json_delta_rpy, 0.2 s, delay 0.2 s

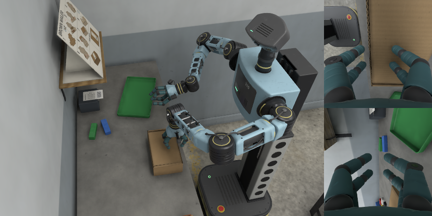R 494 -238 152, 95 -2 -32, -32 1 -95, 21, tips 19 -19 131, 19 18 131, -19 19 131, -19 -19 131. L 439 33 94, 0 0 -100, 100 -3 0, 49, tips 19 33 131, 19 -33 131, -19 -33 131, -19 32 131. Base. Camera 665 891 1249, -13 -69 -72, -98 20 -1

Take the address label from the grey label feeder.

{"right": {"position": {"x": 43.1, "y": -7.4, "z": -1.8}, "rotation": {"roll": -0.2, "pitch": -1.8, "yaw": 0.3}}, "left": {"position": {"x": 27.5, "y": 25.7, "z": 16.0}, "rotation": {"roll": -0.1, "pitch": -2.2, "yaw": 0.0}, "grip": 0.47}}
